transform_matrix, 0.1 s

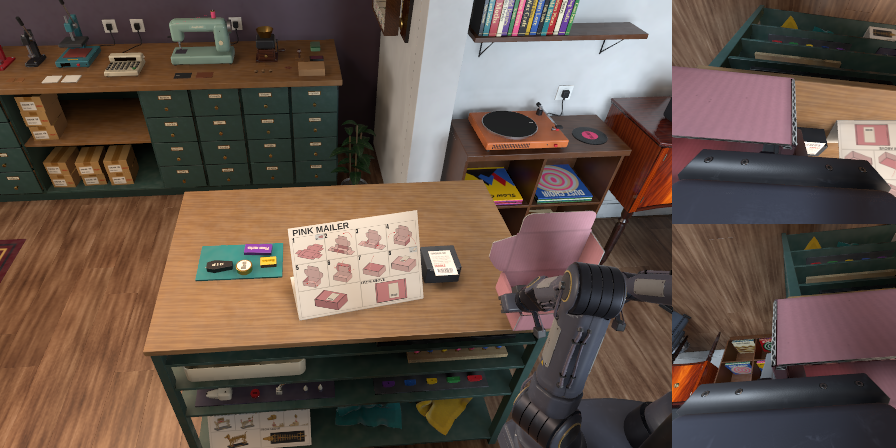R 438 -108 149, 50 0 -87, 0 100 0, 9. L 436 122 149, 50 1 -86, -1 100 0, 9. Base. Camera -409 708 1249, 75 -7 -66, -9 -100 1
right matrix: -0.868 0.000 0.496 0.438 0.000 1.000 0.000 -0.108 -0.496 0.000 -0.868 0.149; gripper: 0.009
left matrix: -0.865 -0.007 0.503 0.436 -0.005 1.000 0.007 0.122 -0.503 0.003 -0.865 0.149; gripper: 0.009
base: 0.000 0.000 0.000

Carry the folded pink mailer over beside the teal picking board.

right matrix: -0.866 -0.003 0.500 0.438 -0.003 1.000 0.001 -0.107 -0.500 0.000 -0.866 0.150; gripper: 0.008
left matrix: -0.865 -0.015 0.501 0.436 -0.012 1.000 0.009 0.122 -0.501 0.002 -0.866 0.149; gripper: 0.008
base: 0.000 0.036 0.000
